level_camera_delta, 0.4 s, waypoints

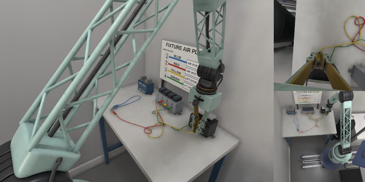R 321 579 632, 1 100 1, -53 -1 85, 13. Camera 1485, 0 48 88, 100 0 0

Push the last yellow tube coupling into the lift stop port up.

R510500507500500499494
